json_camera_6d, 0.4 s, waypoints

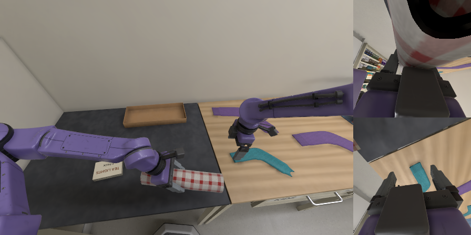R 247 124 575, 0 70 72, 8 -72 69, 94. L 12 223 487, 57 60 56, 7 -72 69, 62. Base. Head 4 46. Camera 617, 0 -69 -72
{"right": {"position": [0.247, 0.124, 0.575], "rotation": [-0.997, -0.059, 0.052, 0.078, -0.715, 0.694], "gripper": 0.094}, "left": {"position": [0.012, 0.223, 0.487], "rotation": [-0.820, 0.355, 0.448, 0.069, -0.716, 0.695], "gripper": 0.062}, "base": [0.000, 0.000, 0.000], "head": [0.069, 0.802]}

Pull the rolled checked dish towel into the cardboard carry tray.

{"right": {"position": [0.247, 0.124, 0.575], "rotation": [-0.997, -0.058, 0.052, 0.078, -0.716, 0.694], "gripper": 0.094}, "left": {"position": [0.012, 0.223, 0.485], "rotation": [-0.815, 0.360, 0.453, 0.069, -0.716, 0.695], "gripper": 0.052}, "base": [0.003, 0.000, -0.017], "head": [0.069, 0.802]}
